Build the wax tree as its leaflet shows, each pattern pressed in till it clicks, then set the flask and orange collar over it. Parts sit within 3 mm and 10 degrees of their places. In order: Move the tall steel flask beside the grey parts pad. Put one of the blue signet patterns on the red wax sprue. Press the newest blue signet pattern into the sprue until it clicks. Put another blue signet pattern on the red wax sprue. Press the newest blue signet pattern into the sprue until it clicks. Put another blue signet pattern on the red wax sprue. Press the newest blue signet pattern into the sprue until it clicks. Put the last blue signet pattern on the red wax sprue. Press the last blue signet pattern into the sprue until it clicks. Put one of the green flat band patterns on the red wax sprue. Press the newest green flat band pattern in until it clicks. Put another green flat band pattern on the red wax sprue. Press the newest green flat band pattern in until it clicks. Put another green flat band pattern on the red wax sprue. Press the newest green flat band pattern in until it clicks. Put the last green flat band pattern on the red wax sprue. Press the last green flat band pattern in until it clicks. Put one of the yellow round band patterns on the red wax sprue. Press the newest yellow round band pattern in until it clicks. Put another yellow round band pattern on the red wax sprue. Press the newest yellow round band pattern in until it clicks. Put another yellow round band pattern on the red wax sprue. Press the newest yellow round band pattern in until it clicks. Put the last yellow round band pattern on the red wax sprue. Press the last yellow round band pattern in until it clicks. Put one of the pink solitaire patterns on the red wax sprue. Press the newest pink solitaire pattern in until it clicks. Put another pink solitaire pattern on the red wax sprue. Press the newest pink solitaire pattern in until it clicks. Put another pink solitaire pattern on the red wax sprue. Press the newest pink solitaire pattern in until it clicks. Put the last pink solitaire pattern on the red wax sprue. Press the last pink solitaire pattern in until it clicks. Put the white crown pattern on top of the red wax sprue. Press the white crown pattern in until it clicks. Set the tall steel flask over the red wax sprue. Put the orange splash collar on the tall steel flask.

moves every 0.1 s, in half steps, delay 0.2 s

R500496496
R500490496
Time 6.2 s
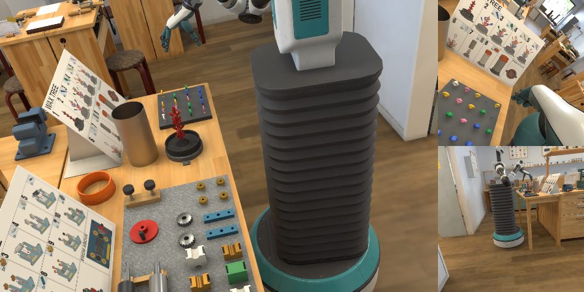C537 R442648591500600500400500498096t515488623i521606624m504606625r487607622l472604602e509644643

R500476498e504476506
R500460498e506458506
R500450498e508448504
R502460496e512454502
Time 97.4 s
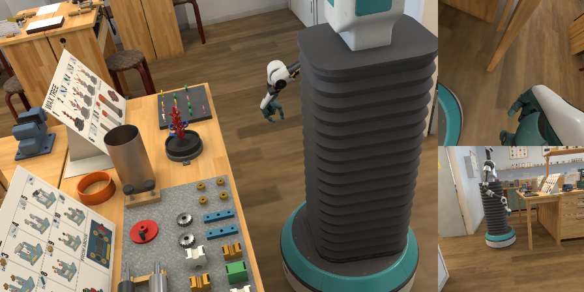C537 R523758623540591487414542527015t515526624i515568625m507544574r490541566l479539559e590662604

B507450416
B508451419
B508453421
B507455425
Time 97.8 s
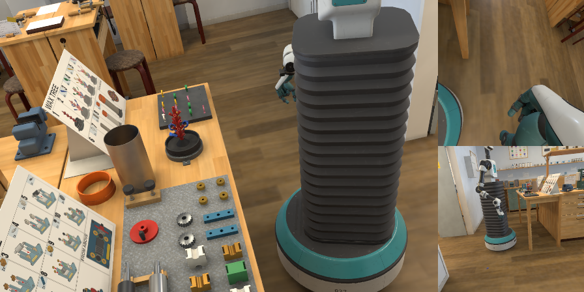C537 R544759655536591478423542548015t515526624i515568625m507544574r490541566l479539559e603662620

B507457427
B507460432
B506463438
B506467446
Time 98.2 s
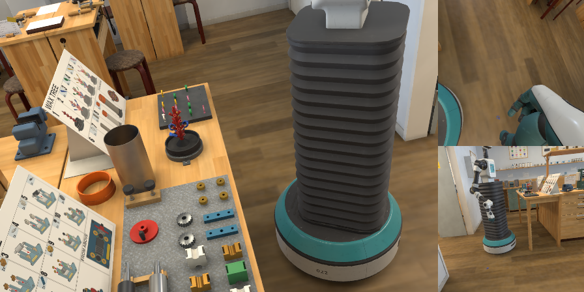C537 R568758678530591470436542564015t515526624i515568625m507544574r490541566l479539559e618662631

B505472452
B505476459
B504480467
B503485474
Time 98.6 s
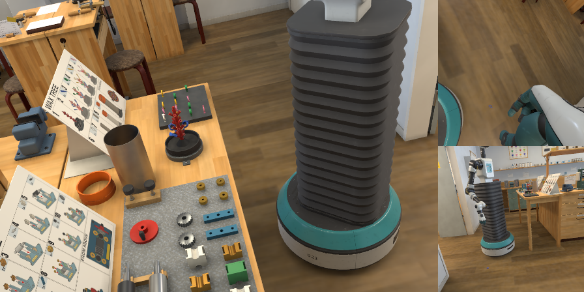C537 R588759691525591466447542573015t515526624i515568625m507544574r490541566l479539559e631662637

B502490482
B501495491
hold
hold
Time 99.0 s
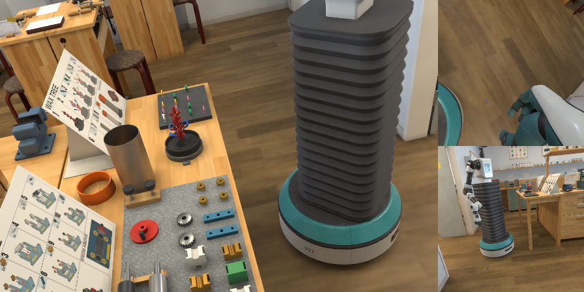C537 R598759696522591464452542577015t515526624i515568625m507544574r490541566l479539559e638662639

hold
hold
hold
hold
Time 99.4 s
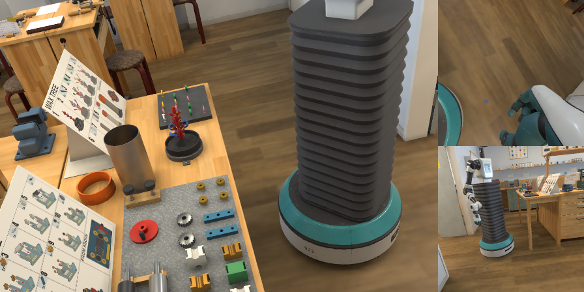C537 R597758696522591464452542577015t515526624i515568625m507544574r490541566l479539559e638662639

R499502498
R499508498e501510502
R499514498e501518502
R499522498e503528503
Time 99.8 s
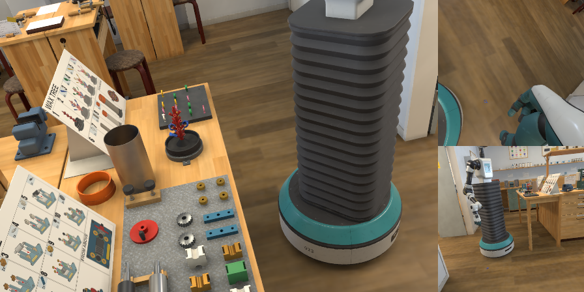C537 R597759696522591464452542577015t515526624i515568625m507544574r490541566l479539559e638662639

R497526500e503532503
R499534498e503538503
R499540498e501542502
R499546498e498544504
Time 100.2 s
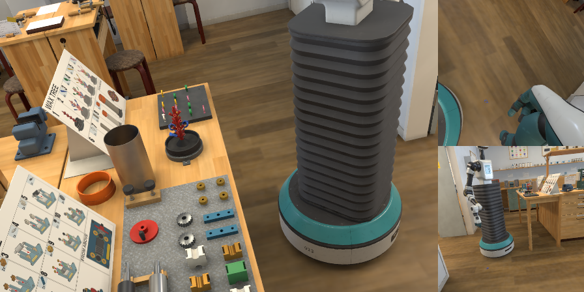C537 R597766696523591464452542577015t515526624i515568625m507544574r490541566l479539559e638669639

R499550498e494546505
R498546501e495544504
R498540501e500542503
R498536501e503540503
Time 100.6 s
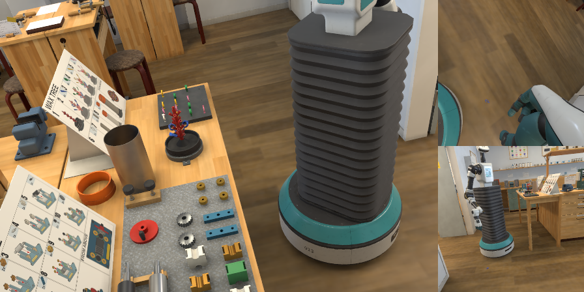C537 R598775695523591464452542577015t515526624i515568625m507544574r490541566l479539559e637676639

R499538498e503542503
R499540498e503542503
R499540498499500498500e500542503
R500538500e501540504
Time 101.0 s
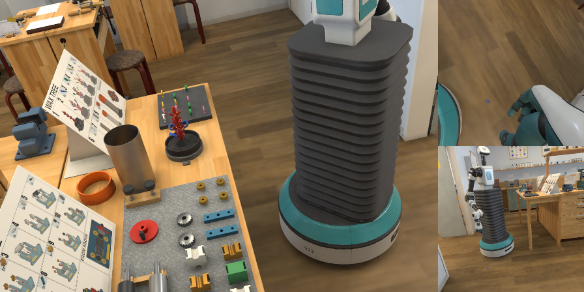C537 R598785695523591464452542577015t515526624i515568625m507544574r490541566l479539559e637687639

R500540500e500540503
R500540497e501540502
R499538498e501540502
R499542498e500542503
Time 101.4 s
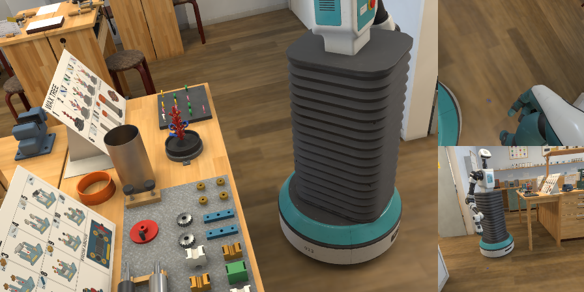C537 R598793695523590464452543577015t515526624i515568625m507544574r490541566l479539559e637693640

R500540500e501540504
R502540499e503540503
R502538499e503540503
R500538497e503540503
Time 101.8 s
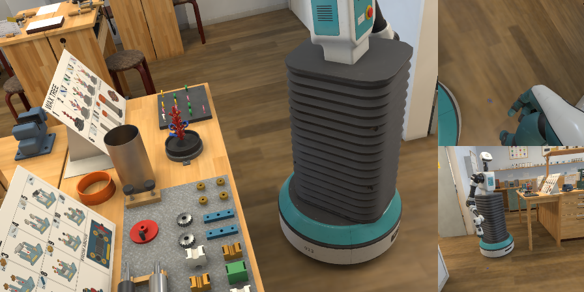C537 R598803695523590464452543577015t515526624i515568625m507544574r490541566l479539559e638704640

R500540500e501540504
R500540500e501542504
R500542500e501542504
R500542497e501542504
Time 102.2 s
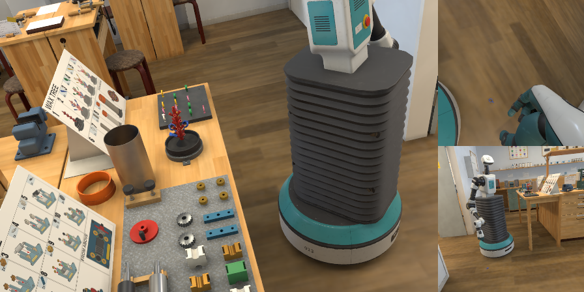C537 R598811695523590464452543577015t515526624i515568625m507544574r490541566l479539559e638710641

R499540498e501542504
R500540500e501542504
R502542499e501542504
R499540498e501540504
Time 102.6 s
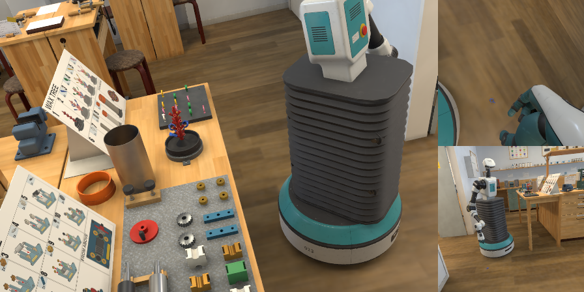C537 R598820695523590464452543576015t515526624i515568625m507544574r490541566l479539559e638719641

R499540498500500500500e499540506
R500540500e501540504
R500538500e502540506
R499538498e504540505
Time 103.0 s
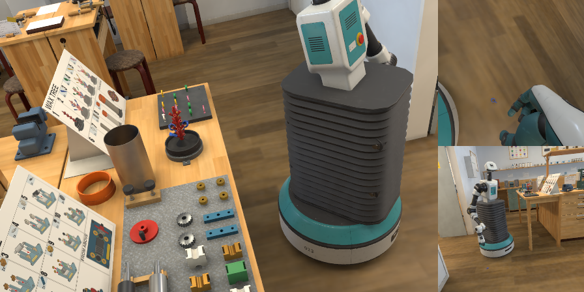C537 R598829695523590464452543576015t515526624i515568625m507544574r490541566l479539559e638727642

R500540497e502542506
R502540499e502542506
R500538500e504540507
R500538500e504540507
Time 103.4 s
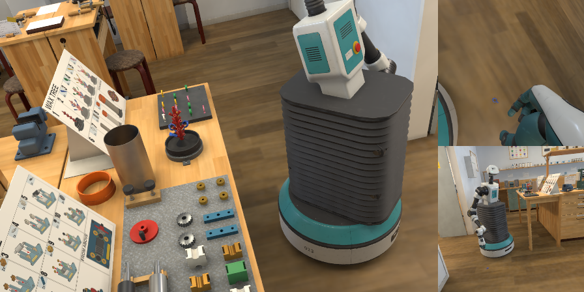C537 R598838695523590464452543576015t515526624i515568625m507544574r490541566l479539559e639735642

R500540500e502542506
R500538500e504540507
R499538498e504540507
R499538498e504540507
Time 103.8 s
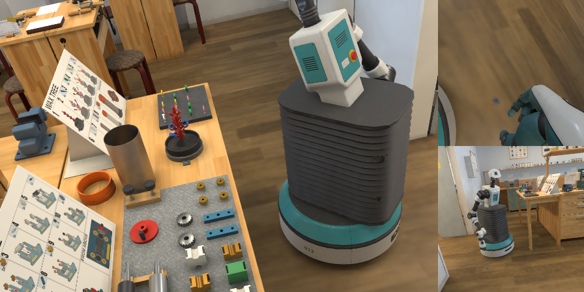C537 R598846695523590464452543576015t515526624i515568625m507544574r490541566l479539559e640744644

R498538501e505538509
R498532501e508536509
R498524501e513530510
R499518498501500502500e509522508
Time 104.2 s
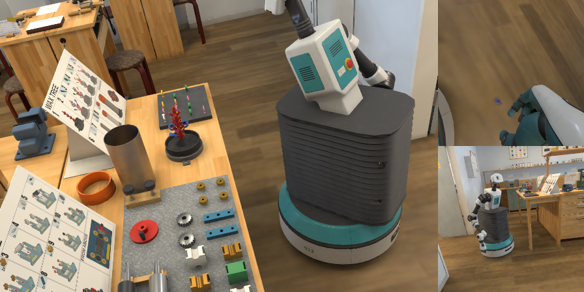C537 R598855695523590464452543576015t515526624i515568625m507544574r490541566l479539559e641752645

R497510500e504514505
R497502503
hold
hold
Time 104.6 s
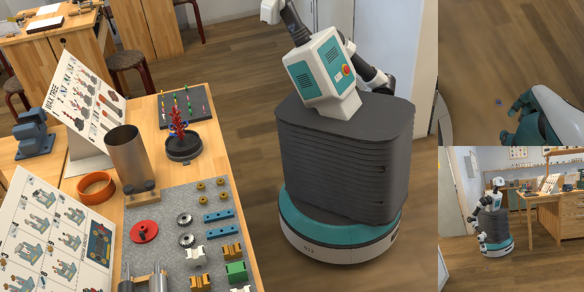C537 R597858696523591464452542577015t515526624i515568625m507544574r490541566l479539559e643756647

hold
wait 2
R503504497e500506500
R505518496e501516502
R503526495e501524504
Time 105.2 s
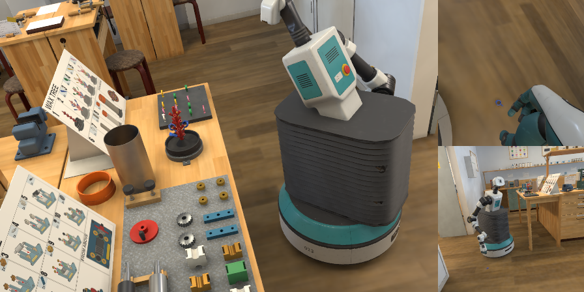C537 R597858696523591464452542577015t515526624i515568625m507544574r490541566l479539559e642757647

R499522498e502522506
R495504504
R497496503
hold
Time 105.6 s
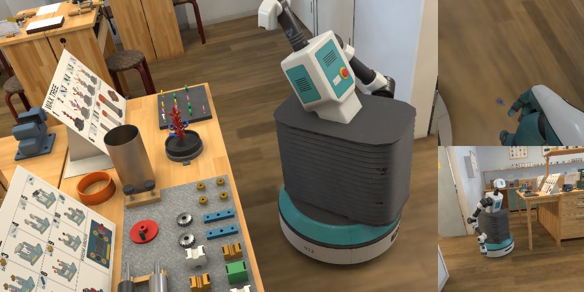C537 R597863695523590464452543577015t515526624i515568625m507544574r490541566l479539559e643761648

hold
hold
hold
Rt500498500i500502501m499500501
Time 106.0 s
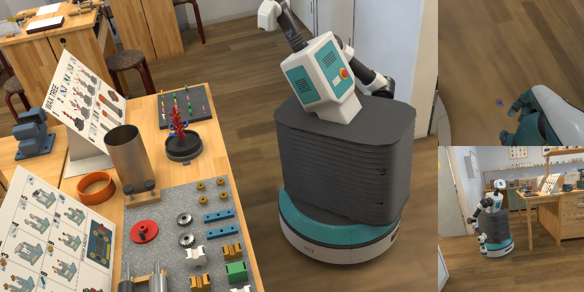C537 R597863696523591464452542577015t515526624i515568625m507544574r490541566l479539559e643760648

Rt500490502i500512503m499500513
Rt500476502i503525502m498516537
Rt500468500i507531498m498540547
Rt501472497i507524496m499555534
Ri505513496m502547513
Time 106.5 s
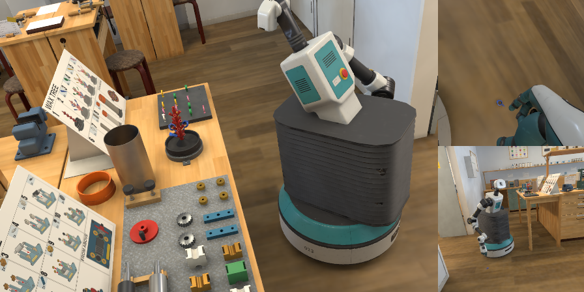C537 R597863696523591464452542577044t515510627i517588628m505550602r490541566l479539559e643760648

Ri503505498m502527501
Rt500498499
hold
R503520503
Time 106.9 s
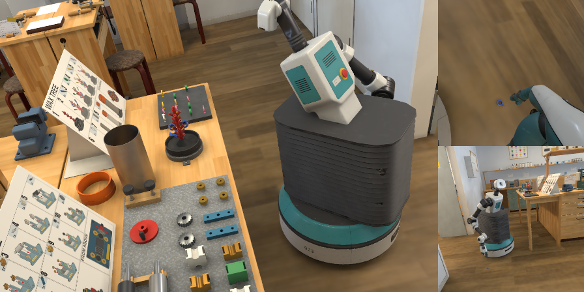C537 R597863696523591464452543577096t515488623i523602625m506605625r490541566l479539559e643761648

R508554509
R510580512
R512586514501502502500
R512586514
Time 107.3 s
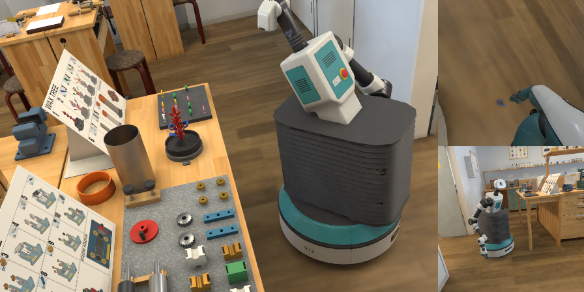C537 R598870697523590464452543577096t515488623i524601626m506606625r490541566l479539559e640764648

R512584514
R506570511
R504550505
R503530500
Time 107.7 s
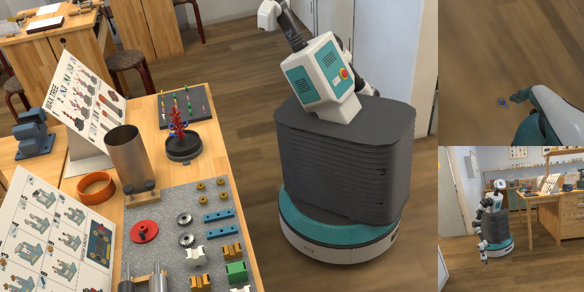C537 R600891700522591464452542577096t515488623i524601626m506606625r490541566l479539559e624775652

R502516499
R500506500
hold
hold
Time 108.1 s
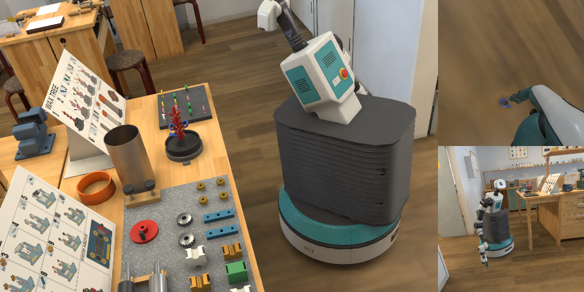C537 R601896700522591464452542577096t515488623i524601626m506606625r490541566l479539559e619777654

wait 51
Ri500504499
hold
hold
hold
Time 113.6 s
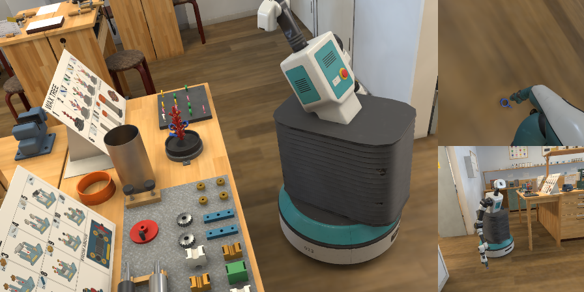C537 R601896700522591464452542577096t515488623i524605625m506606625r490541566l479539559e619778654

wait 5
Ri499500500r500499502
Rr500498516l501497506
Ri498500500m499500500r498512541l500502529
Ri498500500m498500500r495548552l496528547
Rr498559537l493558538
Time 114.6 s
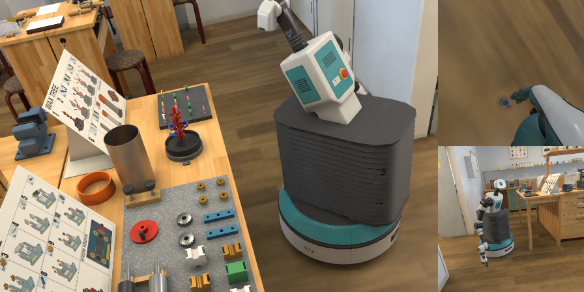C537 R601896700522591464452542577096t515488623i523606624m506606625r490539586l479536570e619778654

Rr500552513l493562512
hold
Rr500512498l500512495
Rr500504499l500505497
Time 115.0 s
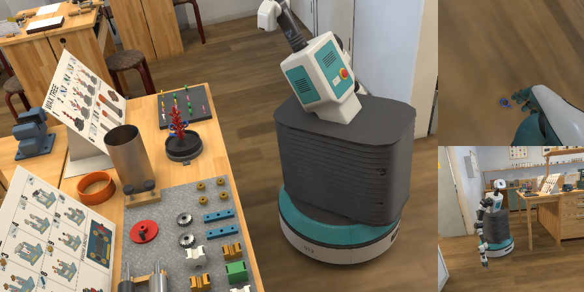C537 R601896700522591464452542577096t515488623i521606624m504606625r488603623l472600605e619778654

hold
hold
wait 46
R502504493500494500500
R503512487499488498500
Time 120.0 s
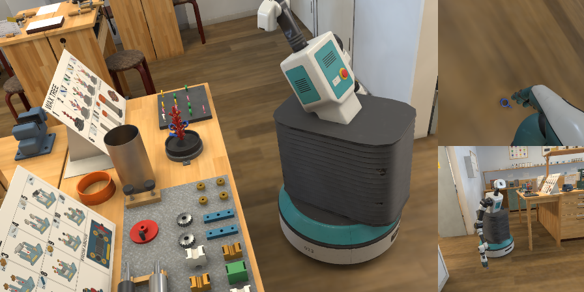C537 R601896700522591464452542577096t515488623i521606624m504606625r488607622l472604603e619778654

R500514484499484498500
R498514486499484498500
R503514485499484498500
R503514487500484500500
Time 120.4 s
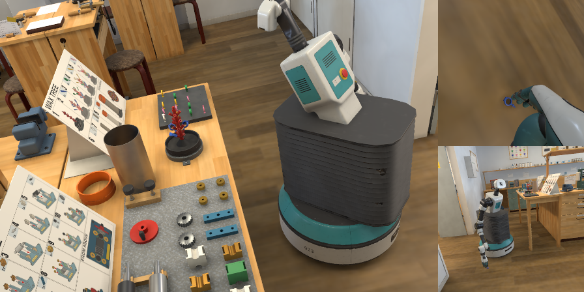C537 R601898698525590465447543573096t515488623i521606624m504606625r488607622l472604603e617778654

R501512492500490500500
R499508496
R499502498
hold
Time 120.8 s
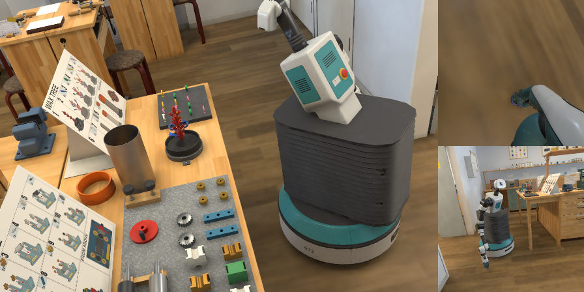C537 R601902696529590467440544567096t515488623i521606624m504606625r488607622l472604603e613780655

hold
hold
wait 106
R496496498497506503500
R493496498494512505500
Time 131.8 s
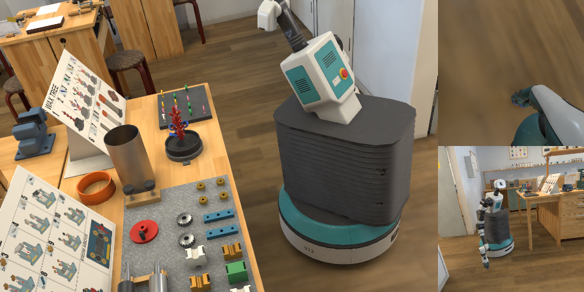C537 R601902696529590467440544567096t515488623i521606624m504606625r488607622l472604603e613780655

R489496499491516508500
R490496498491518508500
R490494498491516508500
R490494498492516506500
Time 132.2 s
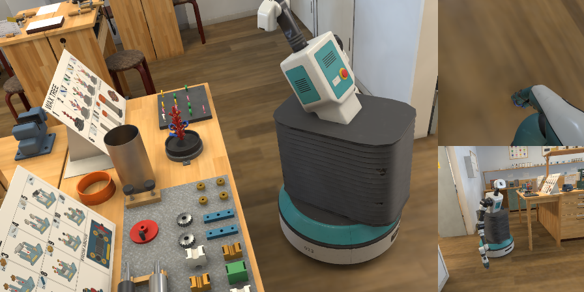C537 R599902695522589461445545570096t515488623i521606624m504606625r488607622l472604603e613780657

R490496498492516506500
R491496495491518508500
R490496498491516508500
R490496498492514506500
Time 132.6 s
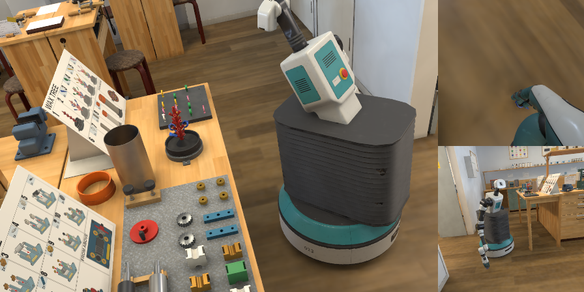C537 R597902694513587453451547574096t515488623i521606624m504606625r488607622l472604603e613780659

R496496498495510504500
hold
hold
hold
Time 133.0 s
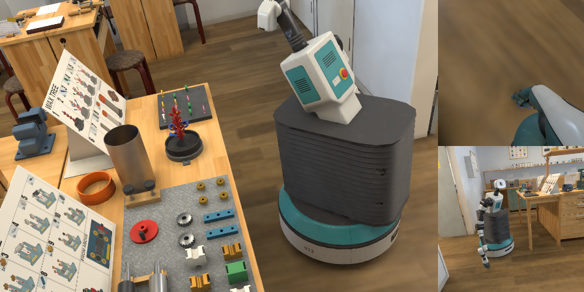C537 R595902694505586448456548576096t515488623i521606624m504606625r488607622l472604603e613780661

Rm500501501
hold
hold
R499498498
hold
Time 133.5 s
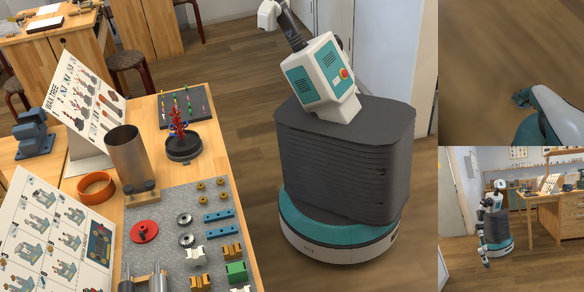C537 R596902694505586449456548576096t515488623i521606624m504606626r488607622l472604603e613780661

hold
Rm500502499
hold
hold
Rm500502500
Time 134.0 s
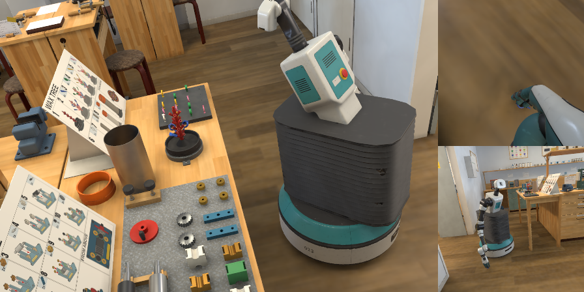C537 R595902694505586449456548576096t515488623i521606624m504605626r488607622l472604603e613780661

hold
hold
Rm499503500
hold
hold
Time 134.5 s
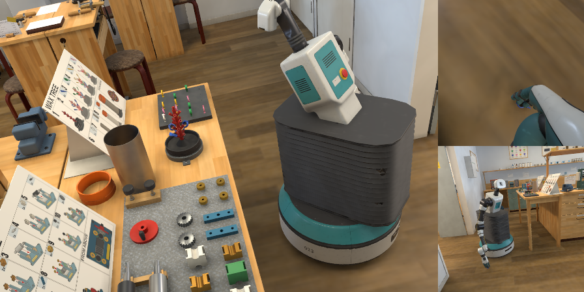C537 R595902694505586449456548576096t515488623i521606624m504606625r488607622l472604603e613780661

hold
hold
hold
Rm500503499
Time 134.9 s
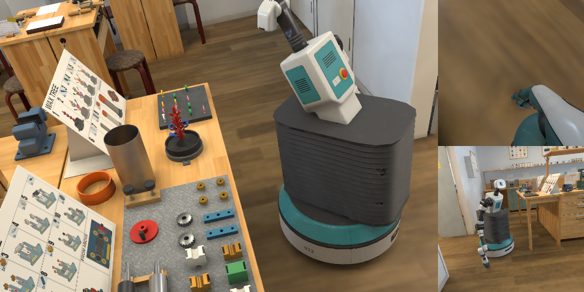C537 R595902694505586449456548576096t515488623i521606624m504606625r488607622l472604603e613780661

hold
hold
Rm500503500
hold
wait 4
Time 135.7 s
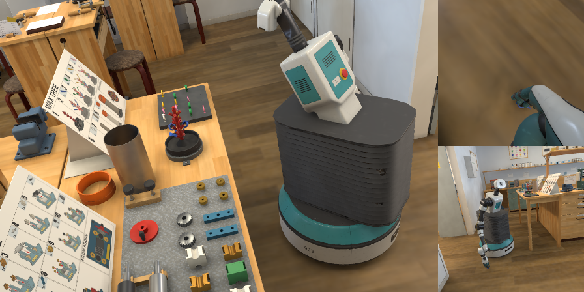C537 R595902694505586449456548576096t515488623i521606624m504606625r488607622l472604603e613780661

Rm500504500
hold
hold
hold
Rm500504499
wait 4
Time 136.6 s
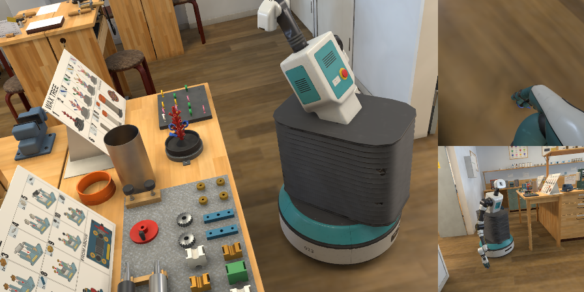C537 R595902694505586449456548576096t515488623i521606624m504606625r488607622l472604603e613780661

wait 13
Rm499504499
hold
Rm499504500
hold
hold
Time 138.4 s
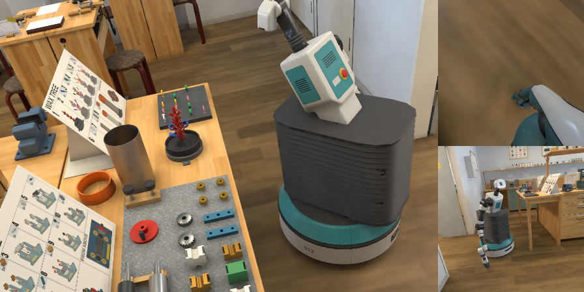C537 R595902694505586449456548576096t515488623i521606624m504606625r488607622l472604603e613780661

hold
hold
hold
Rm500505499
hold
hold
hold
hold
hold
hold
Rm500505499
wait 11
Rm501504500
hold
hold
hold
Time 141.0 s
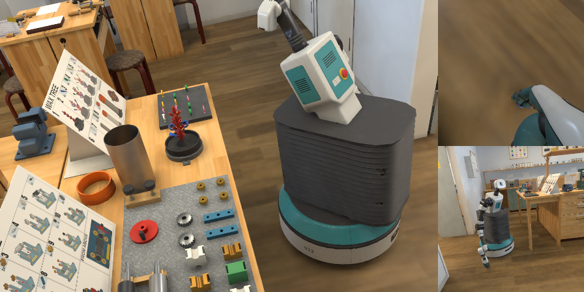C537 R595902694505586449456548576096t515488623i521606624m504606625r488607622l472604603e613780660

Rm499504499
R500496497
R500494497
R497492497
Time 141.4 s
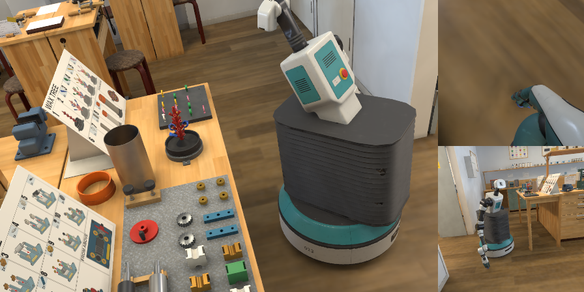C537 R595902694505586449456548576096t515488623i521606624m505607625r488607622l472604603e613780660

R492492496m500501500
R491494495m500498500
Rm500496500
hold
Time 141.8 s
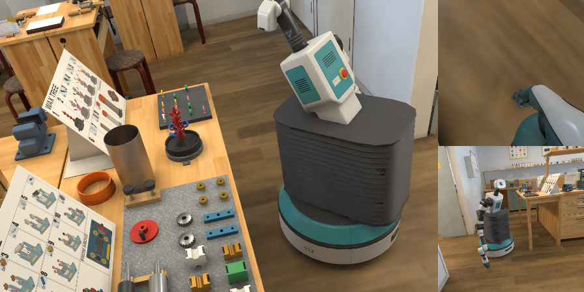C537 R595901693505585448456548576096t515488623i521606624m504610625r488607622l472604603e614780659

hold
Rm500499501
hold
hold
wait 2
